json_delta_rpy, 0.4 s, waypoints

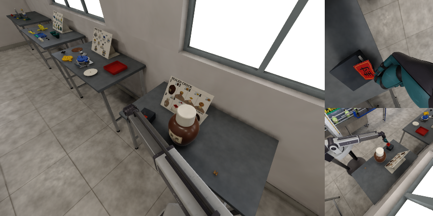R 581 670 117, 83 23 -50, -53 7 -85, 0, tips 15 43 122, 23 53 121, 4 52 122, -8 28 66, -17 31 57. Base. Head 24 47. Camera 26 206 957, 62 28 -73, 41 -91 0

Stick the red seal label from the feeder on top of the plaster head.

{"arm": {"position": {"x": 13.5, "y": -74.7, "z": 140.4}, "rotation": {"roll": 0.8, "pitch": 0.9, "yaw": -2.9}, "thumb": {"thumb_x": 2.0, "thumb_y": 23.0, "thumb_z": -12.0}, "index": {"index_x": -1.9, "index_y": -11.0, "index_z": -4.0}, "middle": {"middle_x": 1.1, "middle_y": -11.6, "middle_z": -6.7}, "ring": {"ring_x": 0.0, "ring_y": 1.0, "ring_z": -2.0}, "little": {"little_x": 1.0, "little_y": 0.0, "little_z": 0.0}}, "base": {"forward": 0.0, "left": -0.1, "turn_left": 0.0}, "head": {"pan": -0.1, "tilt": 0.0}}
